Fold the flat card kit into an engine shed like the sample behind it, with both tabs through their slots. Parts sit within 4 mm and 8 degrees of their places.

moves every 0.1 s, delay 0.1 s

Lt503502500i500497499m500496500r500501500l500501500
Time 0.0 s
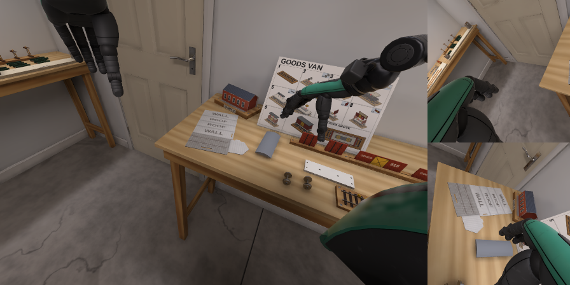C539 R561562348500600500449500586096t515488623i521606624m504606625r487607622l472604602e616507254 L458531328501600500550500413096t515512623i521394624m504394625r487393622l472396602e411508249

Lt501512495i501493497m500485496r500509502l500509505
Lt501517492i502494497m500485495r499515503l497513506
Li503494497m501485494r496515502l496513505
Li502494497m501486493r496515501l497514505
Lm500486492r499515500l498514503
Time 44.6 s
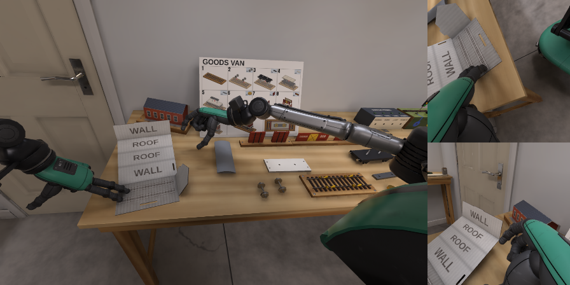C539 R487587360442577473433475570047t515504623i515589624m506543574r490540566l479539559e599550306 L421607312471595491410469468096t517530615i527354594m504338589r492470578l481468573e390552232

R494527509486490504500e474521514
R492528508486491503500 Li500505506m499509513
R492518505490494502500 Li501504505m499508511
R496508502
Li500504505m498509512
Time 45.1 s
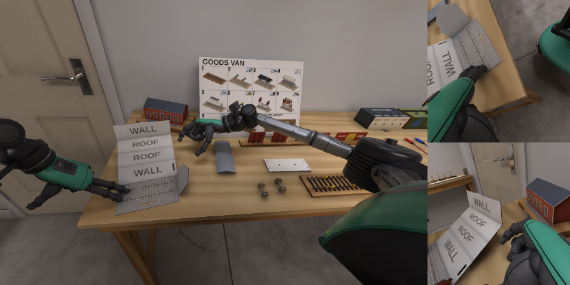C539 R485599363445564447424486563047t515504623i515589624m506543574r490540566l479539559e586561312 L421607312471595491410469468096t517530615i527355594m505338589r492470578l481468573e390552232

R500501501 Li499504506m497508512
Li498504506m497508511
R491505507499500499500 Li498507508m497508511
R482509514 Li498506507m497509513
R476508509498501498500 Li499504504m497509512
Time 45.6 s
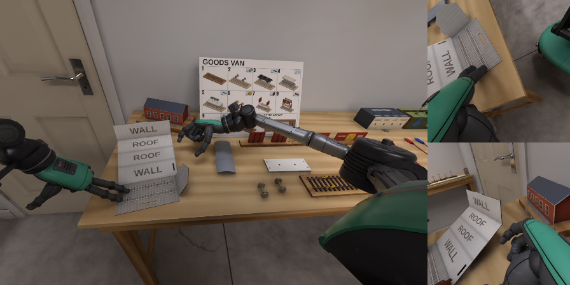C539 R483599364445564446423487563047t515504623i515589624m506543574r490540566l479539559e584562313 L420607312471595491410469468096t517530615i527354594m504338589r492470578l481468573e390552232

R475505498498503497500 Li500504505m498509512
R484500487500504500500 Li500505505m498510513
R496497481503503505500 Li500507507m498509512
R504496477505502508500 Li500507508
R505495475506501510500 Li500509510m499508511
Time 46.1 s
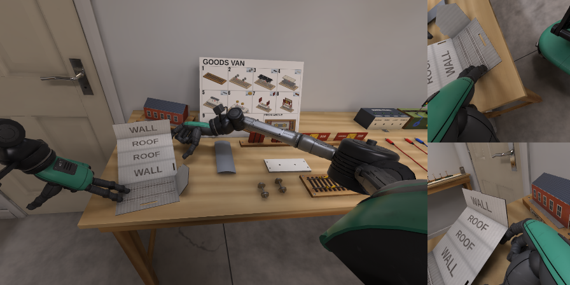C539 R475601361442563448426487566047t515504623i515589624m506543574r490540566l479539559e582564314 L421607312471595491410469468096t517530615i527355594m504338589r492470578l481468573e390552232

R504494480506499510500 Li500508509m499507510
R503495487505497508500 Li500509510m499506509
R502495492504497506500 Lm499505508
R501495493503497504500 Li500510510m499504507
R500495491502502502500e509494496 Li499510511m498505508
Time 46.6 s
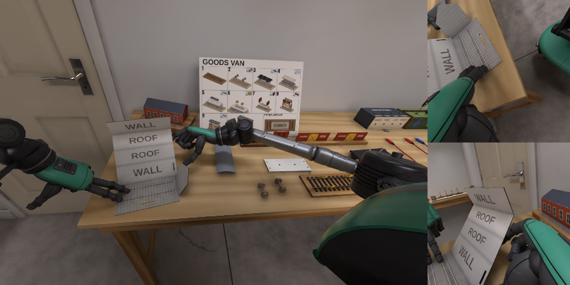C539 R477597351434559453428469562047t515504623i515589624m506543574r490540566l479539559e590566307 L421607312471595491410469468096t517530615i527355595m505338589r492470578l481468573e390552232

R499495488501509501500e517487493 Lm498507510
R499496486500514500500 Li498511511m497509513
R498497486499516499500 Li498508509m497510513
R499497488500514500500 Li498507508m497510513
R499497490501509501500 Li498507507m497510513
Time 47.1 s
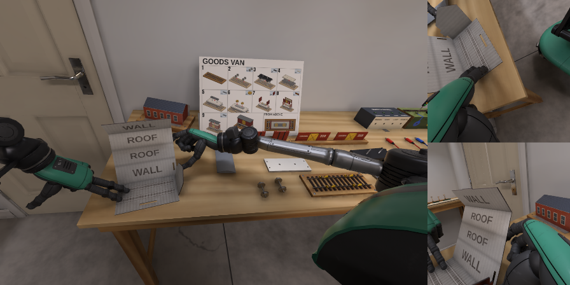C539 R477594345426558466440467573047t515504623i515589624m506543574r490540566l479539559e598559304 L421606312471595491410470468096t517530615i527356596m504339591r492470578l481468573e390551232

R499498492502504501500 Li499504504
R500499494503502502500 Li499502502m498510513
R500500496 Li500504504
R499501499501501501500 Li500506506m499510513
Li500507507
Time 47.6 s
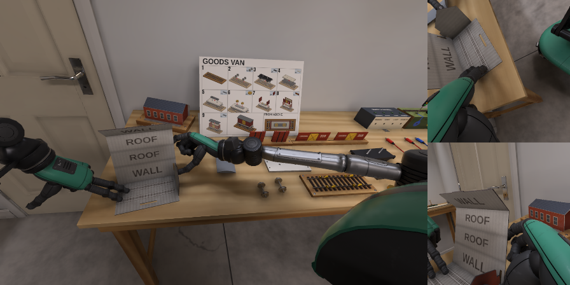C539 R477593341422557475448463577047t515504623i515589624m506543574r490540566l479539559e602557300 L421606312471595491410470468096t517530615i527355595m504338590r492470578l481468573e390551232

Li500508509m499510513
R499500501 Li500507508m499510513
R499500501500501500500 L496511498i500505507m499510513
R499500500501502500500 Li499506507m499510513
R499500498502502501500i501500499 Li499507508
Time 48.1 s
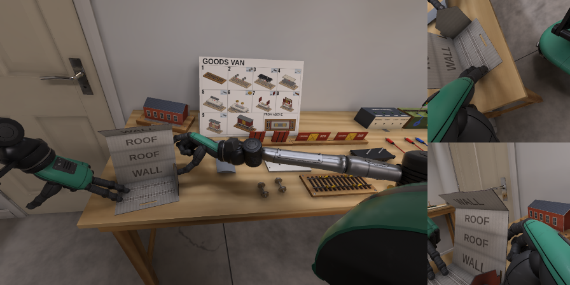C539 R477592341421557477450462578047t515504623i515589624m506543574r490540566l479539559e602557300 L421606312471595491410470468096t517530615i527355596m505339590r492470578l481468573e390551232

R500499495502501501500 Li499505505m498510513
R501499492502500501500t498500500 Li499504504
R502498490503499502500 Li498503503
R502499489t500501500 Li498505505m497510513
R502500489t501500500i500499501 Li498506507
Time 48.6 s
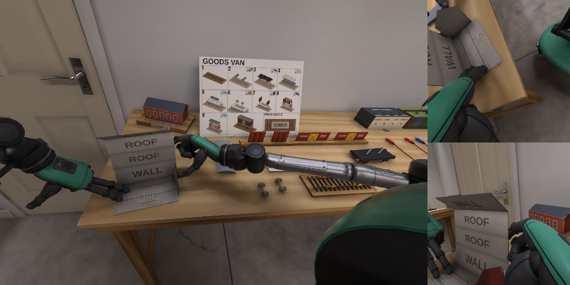C539 R478591337419556480452457576047t513504623i515590623m506543574r490540566l479539559e604559297 L421606312471595491410470468096t517530615i527355595m504338590r492470578l481468573e390551232

R502500490501499500500 Li498508508
R502500490 Li498509509
R501501494t501500500 Li499509509m498510513
R500501498 Li500506508m499510513
Li500505506
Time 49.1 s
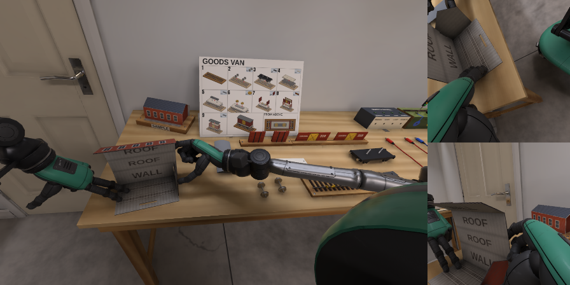C539 R480591333419556480451456576048t514504623i515591624m506543574r490540566l479539559e606560293 L421606312471595491410470468096t517530615i526356596m504339591r492470578l481468573e390551232

Ri500497501 Li500506507m500509512
Rt499500500 Li501502502
R502497508499498498500t499500500 Li501496495
R506493516498496495500t500500499i501496500
R506489522498496494500t501500500e497479512 Li500496494m498508511
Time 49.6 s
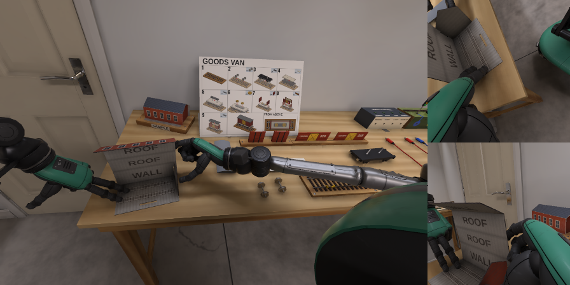C539 R480590334421557478449458575047t514504623i515589624m506543574r490540566l479539559e607559294 L421606312471595491410469468096t517530615i527354594m505338590r492470578l481468573e390551232

R504487524499497494500i500500499e495485511 Li500496494
R498483527499498494500i500502499 Li499496494m497509513
R493478530499498495500
R488474533500499495500i500501500 L498511499i500501501m497510514
R487472534501499496500 Li500504506
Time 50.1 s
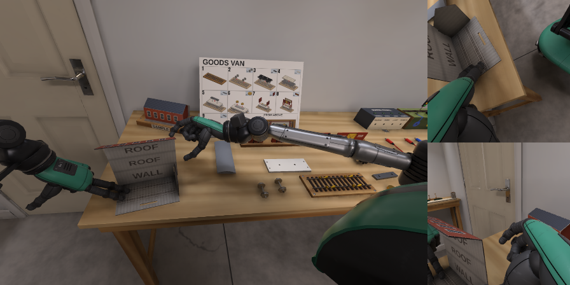C539 R480582347429564473441465572047t515504623i515589623m506543574r490540566l479539559e603553301 L420607312470595491411469468096t517530615i527349586m504336586r492470578l481468573e390552232

R488475530501500496500 Li500506508m497510514
R490482522500500496500 Li500510512
R483491509501499495500 Li500510512
R473497497501498495500 Li500510511
R464501488501498495500 Li501509511m497507511
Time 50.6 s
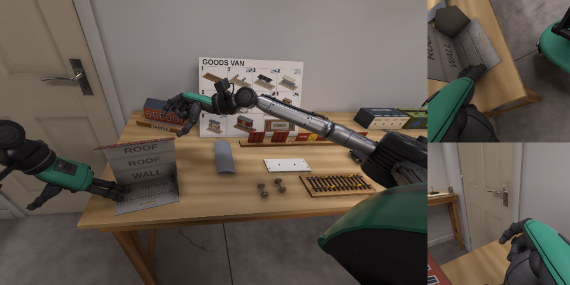C539 R472573357435571473437469571047t515504623i515589624m506543574r490540566l479539559e592556310 L420607312471595491410469468096t517530615i527353592m504338588r492470578l481468573e390552232

R460501483502498495500 Li501509510m497506509
R465502478 L497511498m496505509
R476503475501499498500 Li500510511m496506509
R488506469501500498500 Lm496508512
R495508464502500498500t499500500 Lm496510514
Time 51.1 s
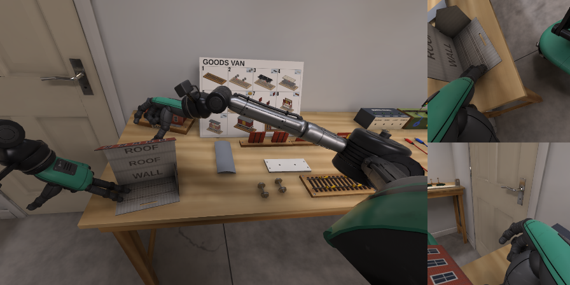C539 R457573346440575473433471568047t514504623i515589624m506543574r490540566l479539559e582559316 L421607312471595491410470468096t517530615i527354593m504337588r492470578l481468573e390552232

R503515458503499499500t499500500 Li500510511
R509521456505499500500 Li500510511m497510514
R509525466506500501500
R505525480506500501500 Li499511511
R503522491505500502500t501496499e507505493 Lm497510513
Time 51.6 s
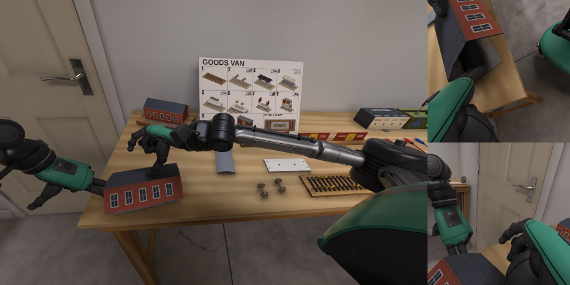C539 R460582326440577480433465566043t513508623i515589624m506543574r490540566l479539559e589560311 L421607312471595491410470468096t517530615i527355595m504338591r492470578l481468573e390552232

R502519493505501502500 Li500511511m497510513
R503509490505501502500t499493499 Li500510510m498510513
R504500486505501502500t498494500 L495512498m498510513
R505494484506501503500t499496500 L495511498i500509509m499510513
R504494485507501503500 Li500508509
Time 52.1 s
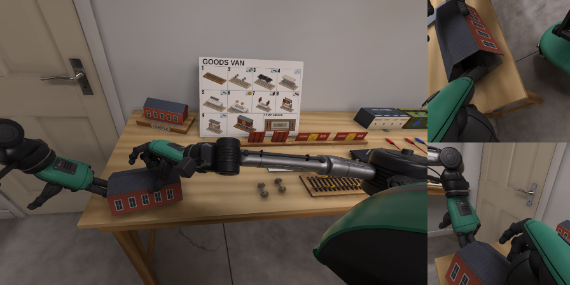C539 R462586319437576487435457563049t515502622i515589624m506543574r490540566l479539559e593563307 L421607312472596491410470468096t517530615i527356596m504339592r492470578l481468573e390552232

R503505492508501504500 Li500508508
R501519498509502504500t500501500
R500523502509503504500t499502500
R499518505509504503500t498502500
R499510505506503502500t497502501
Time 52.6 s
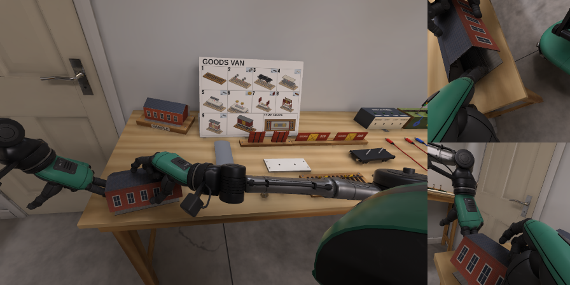C539 R463591317431572501442443558049t515502622i515589624m506543574r490540566l479539559e596569300 L421606312471595491410470468096t517530615i527357597m504339592r492470578l481468573e390552232

R498505504t497502501 Li500507507
Rt498503500 Li499506507
Li499505506
Li499504506
Rt499502500 Li499505506
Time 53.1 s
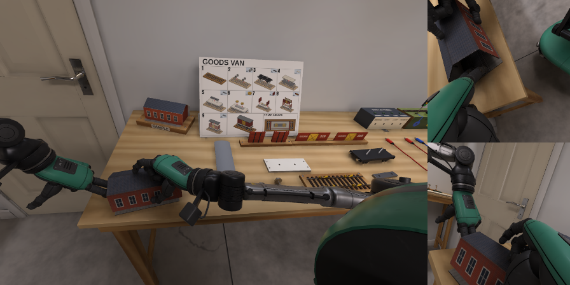C539 R463592318430571506443440557047t513505623i515589624m506543574r490540566l479539559e596573298 L421606312471595491410470468096t517530615i527356596m504339591r492470578l481468573e390552232

Li499507507
R499502502502500502500 Li500505505m499510513
R499503503506500507500t498501500r499501501 Li500504504
R499505503511500508500 Li500505505m500510513
R499506501514499507500 Li500507507
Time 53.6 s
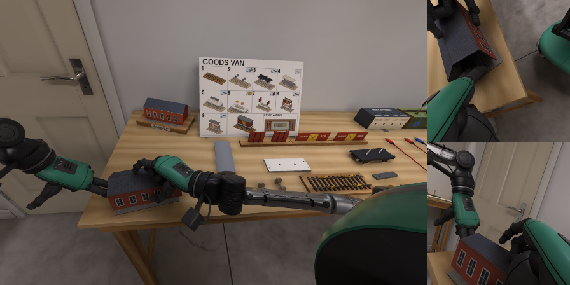C539 R463593318426567510447433553046t512505623i515589624m506543574r490540566l479539559e596576295 L421607312471595491410470468096t517530615i527355595m504338590r492470578l481468573e390552232

R499506501515499505500r500500501 Li500508509
R499506501514500505500 Li500508509
R498505501512500504500t498500500 Lm499510513
R498505501510500503500 Li499508509m499510513
R498505502508500503500 Li499509509m499510513
